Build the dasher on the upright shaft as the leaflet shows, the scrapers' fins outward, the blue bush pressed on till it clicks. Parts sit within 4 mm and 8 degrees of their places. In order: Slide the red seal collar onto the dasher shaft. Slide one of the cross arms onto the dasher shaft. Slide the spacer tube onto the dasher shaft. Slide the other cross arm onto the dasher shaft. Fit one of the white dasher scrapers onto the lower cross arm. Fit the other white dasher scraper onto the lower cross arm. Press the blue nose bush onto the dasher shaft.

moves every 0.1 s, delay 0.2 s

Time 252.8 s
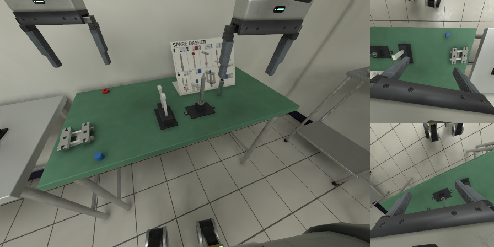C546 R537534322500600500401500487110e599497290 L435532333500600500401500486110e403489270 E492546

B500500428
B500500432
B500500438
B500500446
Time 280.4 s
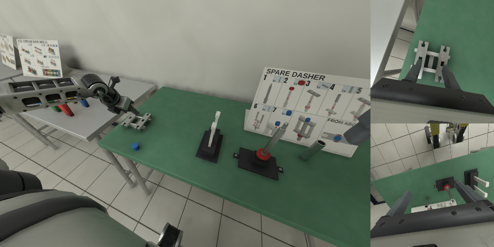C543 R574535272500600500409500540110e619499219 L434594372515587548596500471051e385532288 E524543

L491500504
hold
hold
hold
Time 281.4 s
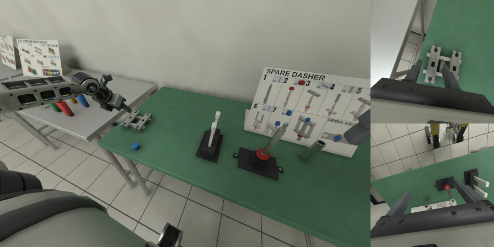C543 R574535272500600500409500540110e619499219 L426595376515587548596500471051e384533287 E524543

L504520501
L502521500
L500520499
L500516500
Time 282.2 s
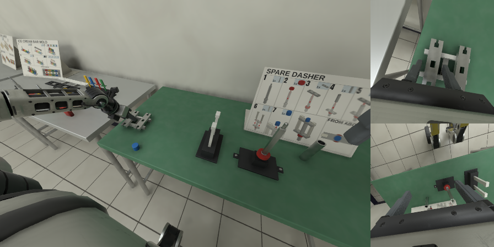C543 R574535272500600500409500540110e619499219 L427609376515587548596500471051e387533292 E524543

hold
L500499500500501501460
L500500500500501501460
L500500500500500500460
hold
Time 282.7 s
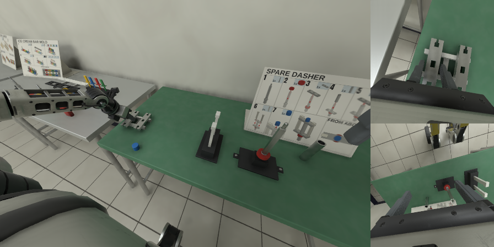C543 R574535272500600500409500540110e619499219 L427608376514587548596501470032e387533292 E524543

L500495500
L500487500
L503478500501501500500
L508473496501502500500
L518472492500505500500
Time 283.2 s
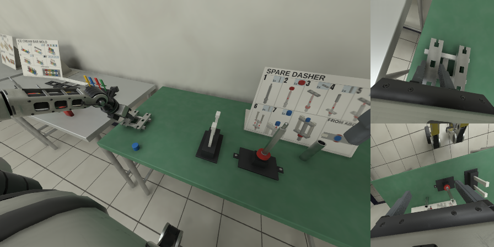C543 R574535272500600500409500540110e619499219 L427605375514587547596500471032e386532290 E524543

L528472488500508500500
L536473485500510500500
L540474482500511500500
L542475481500513499500
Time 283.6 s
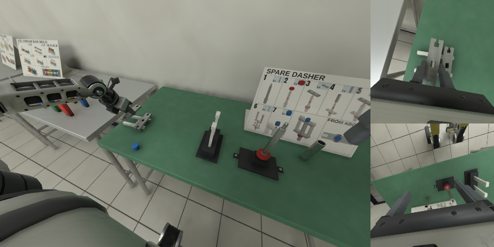C543 R574535272500600500409500540110e619499219 L435595372517587546593501464032e385532289 E524543

L542476481500514499500
L541478482500514500500
L541479482500514500500
L540480482500515500500e510490513
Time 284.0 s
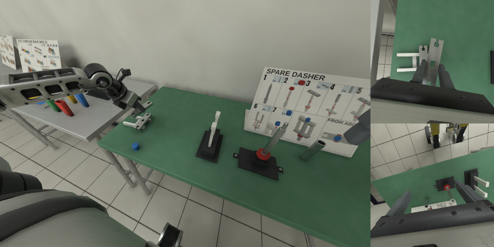C543 R574535272500600500409500540110e619499219 L455583363527587541583500445032e387530292 E524543

L539480482500516500500e511488515
L539481481500516499500e512488515
L539482481500516499500e514488516
L538482482500516500500e516486517
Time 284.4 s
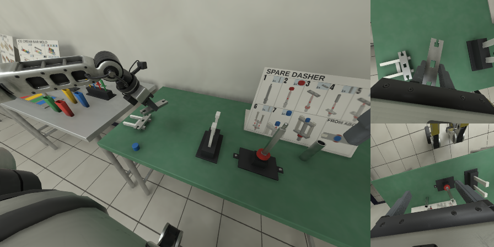C543 R574535272500600500409500540110e619499219 L472574355536587534568501427032e392526299 E524543

L538482482500516500500
L538482482500516499500
L538483482500516499500
L538484482500516500500
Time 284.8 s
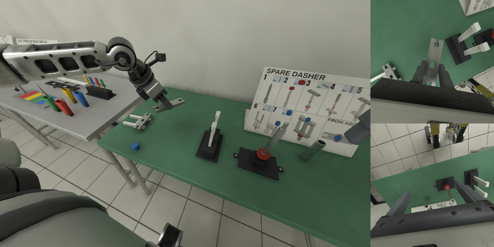C543 R574535272500600500409500540110e619499219 L487567348542587525551500414032e398521305 E524543

L538485481500516500500
L538485481500516499500
L539486481500516499500e529486515
L539487480501515499500
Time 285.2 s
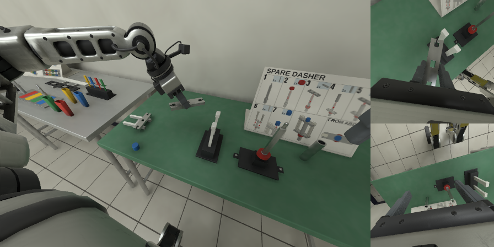C543 R574535272500600500409500540110e619499219 L504561340547587514529500404032e409515313 E524543

L540487480501515500500
L541489480500515500500
L542490480500515499500
L542493479500515499500
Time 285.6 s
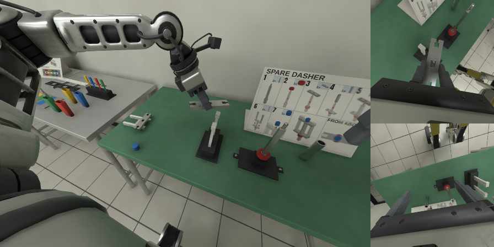C543 R574535272500600500409500540110e619499219 L521556331549587503505500400032e423510320 E524543

L543495478500514500500e543495507
L544498478500513500500e545495504
L545500478500512499500e546499502
L542503480500510499500e543502500
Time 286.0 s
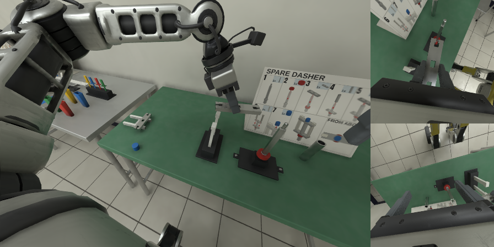C543 R574535272500600500409500540110e619499219 L540553322548587491482500402032e442508324 E524543

L536505482500508499500
L528506486500506499500
L520506491500504499500
L512504495500502500500
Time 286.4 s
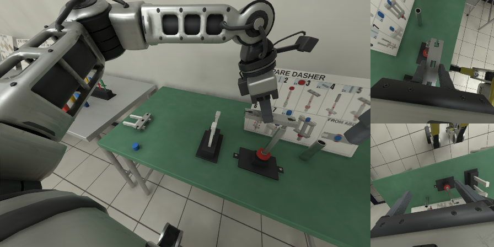C543 R574535272500600500409500540110e619499219 L558554313546587484467500406032e461508324 E524543

L505501498500501500500
hold
hold
hold
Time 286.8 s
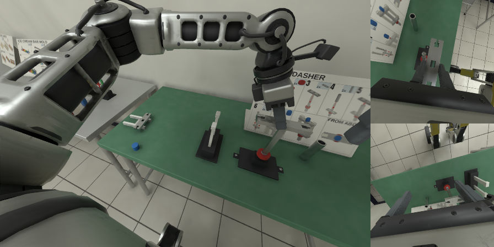C543 R574535272500600500409500540110e619499219 L564556310546587482463500407032e467510323 E524543

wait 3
L504499502
L509499505
L513500506499500499500
L515500507
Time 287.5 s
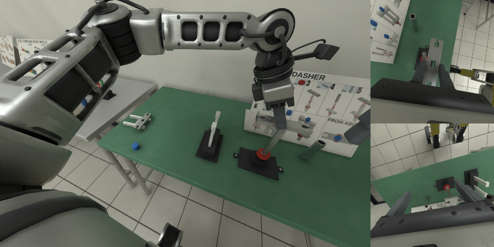C543 R574535272500600500409500540110e619499219 L565556311546587482463500407032e468510323 E524543

L513500507
L509499505
L505499503
hold
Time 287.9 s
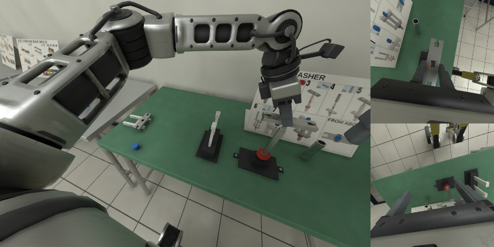C543 R574535272500600500409500540110e619499219 L571556314546587481463499407032e473512322 E524543

hold
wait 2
L500501500
L500503500501500500500
L499504500
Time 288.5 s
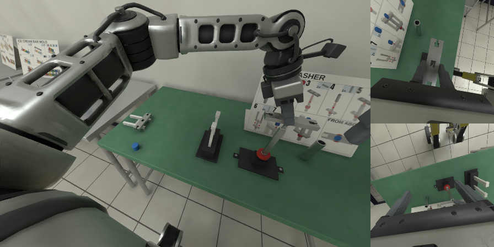C543 R574535272500600500409500540110e619499219 L572557314546587481463500407032e475512322 E524543

L499504500
L500504500
L500504500
L500504500
